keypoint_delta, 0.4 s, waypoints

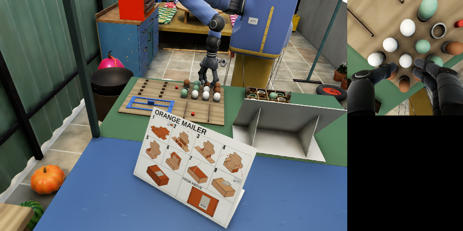R 240 694 1322, 0 100 0, -57 0 82, 44, tips 0 -33 176, 15 33 178, -15 33 178. Base. Camera 1604, 2 59 81, 100 -3 0

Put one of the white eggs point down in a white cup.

R501529500502500497497500504t500500500i500500500m500500500 B500500500
